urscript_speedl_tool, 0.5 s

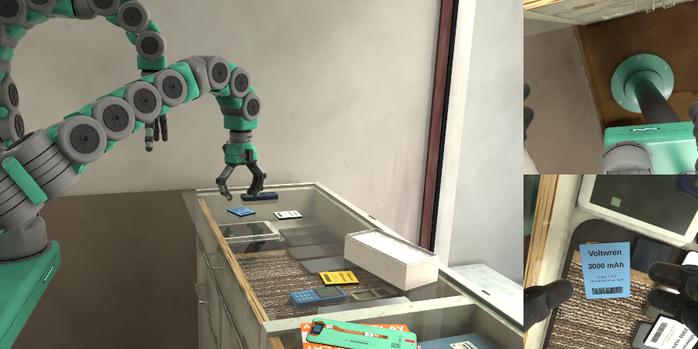R -51 366 1268, 1 100 1, 79 -1 61, 57, tips 0 -38 136, 12 36 137, -12 36 137. L -276 220 1273, 0 100 0, 1 0 -100, 126, tips 0 75 145, 12 -74 147, -12 -74 147. Camera 1361, 0 24 97, 100 -1 0

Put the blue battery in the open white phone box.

speedl(in_tool([-0.008, -0.005, 0.024, 0.00, -0.01, 0.00]), a=5) # right
rq_move(139) # right
set_thumb([0.000, 0.000, 0.000]) # right
set_index([0.000, 0.000, 0.000]) # right
set_middle([0.000, 0.000, 0.000]) # right
speedl(in_tool([0.000, 0.001, 0.000, 0.00, 0.00, 0.00]), a=5) # left
rq_move(0) # left
set_thumb([0.000, 0.000, 0.000]) # left
set_index([0.000, 0.000, 0.000]) # left
set_middle([0.000, 0.000, 0.000]) # left
